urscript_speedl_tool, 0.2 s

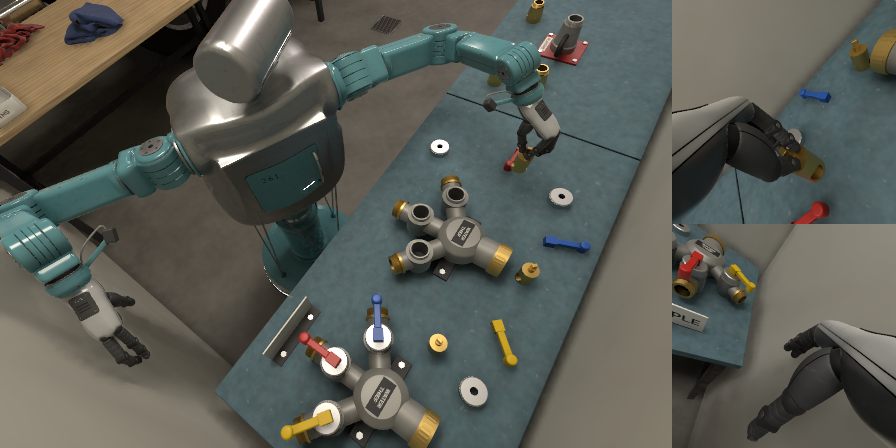R -467 636 163, 0 100 0, 47 0 -88, 96, tips 15 -12 123, 21 106 124, 4 106 125. L 393 727 592, 0 100 1, -73 0 68, 5, tips 15 -34 124, 25 -52 126, 6 -55 125. Base. Camera 878, -11 86 50, 99 12 0

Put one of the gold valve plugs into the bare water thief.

speedl(in_tool([0.000, 0.000, 0.000, 0.00, 0.00, 0.00]), a=5) # right
rq_move(0) # right
set_thumb([0.000, 0.000, 0.000]) # right
set_index([0.000, 0.000, 0.000]) # right
set_middle([0.000, 0.000, 0.000]) # right
speedl(in_tool([0.181, 0.073, -0.034, 0.02, -0.02, 1.37]), a=5) # left
rq_move(255) # left
set_thumb([0.000, 0.000, 0.000]) # left
set_index([0.000, 0.000, 0.000]) # left
set_middle([0.000, 0.000, 0.000]) # left
set_base([0.000, 0.000, 0.00])
